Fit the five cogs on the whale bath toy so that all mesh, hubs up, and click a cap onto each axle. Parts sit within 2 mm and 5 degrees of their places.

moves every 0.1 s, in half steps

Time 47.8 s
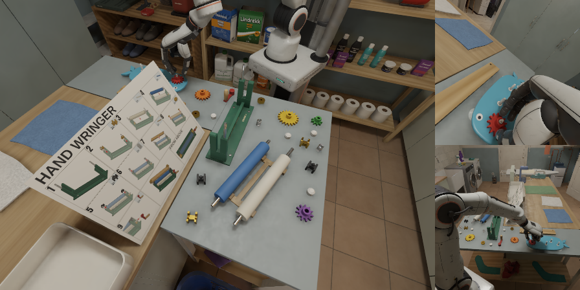C554 R460629444499600499403499522027t521542677i533590678m509591678r486558590l470555584e568511491

R566436484500486500500r500500503l500500501
R576436482501484499500
R583436481500484497500r500499502
R586440481500484497500
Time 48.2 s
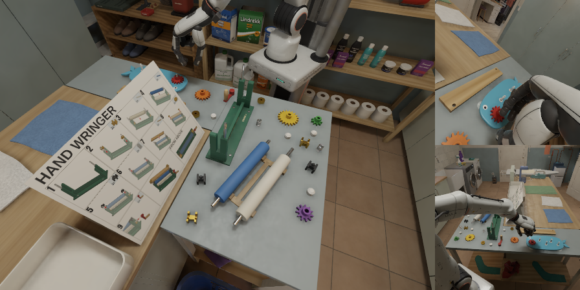C554 R476615441497600499401498512027t521542677i533590678m509591678r486558593l470555585e585509502

R586444481501482496500
R588446480501482496500
R589446478500484497500
R590452480500484494500
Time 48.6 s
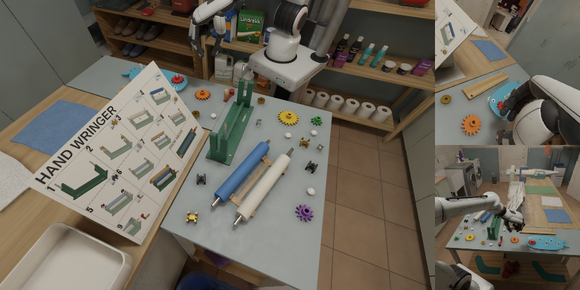C554 R495603436497600499400497500027t521542677i533590678m509591678r486557594l470555585e597512516

R592454478500484494500
R593458477501486496500
R595462475501486496500
R595468470500486494500
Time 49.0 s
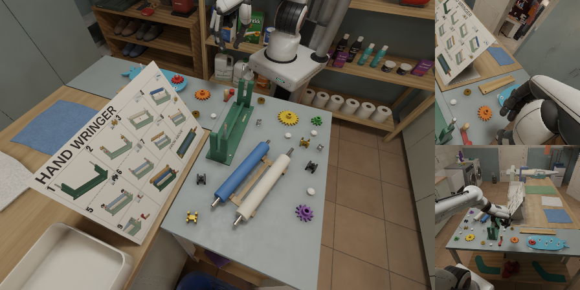C554 R515593431497600499401497489027t521542677i533590678m509591678r486557594l470555585e600516530

R596476465500486494500
R593490460500486494500
R590510451500484494500
R583530447501484496500
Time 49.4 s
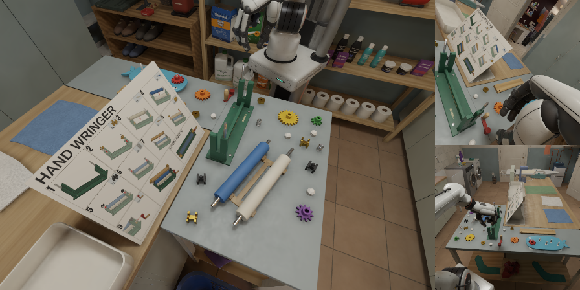C554 R535591423497600499402497479027t521542677i533590678m509591678r486557594l470555585e591517536

R577546444501484496500
R570556446500482494500
R566562447500482494500
R563566447499484496500
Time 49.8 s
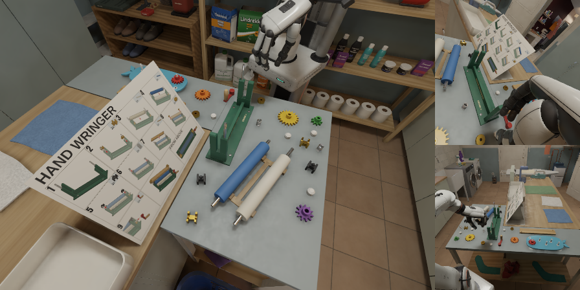C554 R551602411498600500406498467027t521542677i533590678m509591678r486557594l470555585e583513527

R560568447499484496500
R559570449499484496500
R558572450497484497500
R553570454499484499500
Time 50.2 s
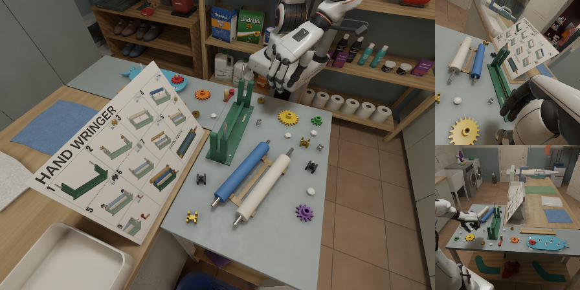C554 R564617400499600501410499457027t521542677i533590678m509591678r486557594l470555585e581510512

R545562460499486499500
R534552469497490497500
R522540480497492497500
R514526489
